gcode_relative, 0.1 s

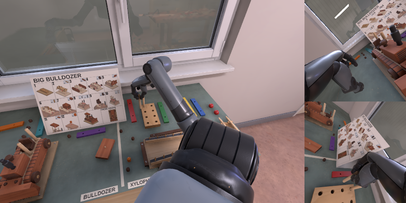R 453 -519 158, 1 -1 -100, 97 22 1, 1, tips 17 38 123, 24 57 124, 6 54 124, -13 42 57. L 742 122 126, 24 -24 -94, -68 65 -34, 35, tips 17 -11 123, 27 -81 125, 6 -44 75, -13 -41 67. Base. Head -58 42. Camera 95 -72 637, 39 -63 -67, -85 -53 0

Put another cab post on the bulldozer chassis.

T1 G91 G1 X6.7 Y22.1 Z6.6 A0.1 B-0.2 C-0.5 S0.6
T2 G91 G1 X0.0 Y0.0 Z0.0 A0.0 B0.0 C0.0 S35.1
